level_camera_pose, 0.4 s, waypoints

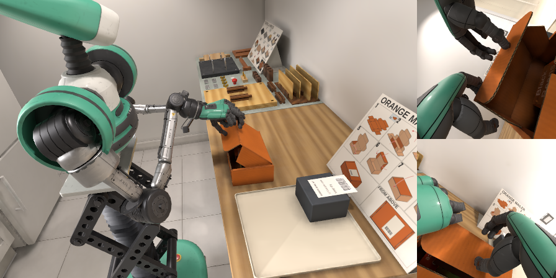R 24 494 825, 44 90 2, 90 -44 4, 43, tips 15 18 125, 24 76 125, 6 77 125, -10 40 66, -21 39 60. L 53 529 932, 82 57 -1, -45 67 60, 44, tips 15 -17 124, 24 -76 126, 6 -76 126, -10 -40 67, -22 -39 60. Base. Camera 1549, -6 54 84, 99 12 0
R506623456544590502590456504043t500500500i500500500m500500500r500500500l500500500 L513632483582557499455567560044t500500500i500500500m500500500r500500500l500500500 B500500500

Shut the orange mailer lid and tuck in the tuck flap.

R506624456544590502590456504045t500498499i500500501 L513632483582557499455566559044i500501500r500500501
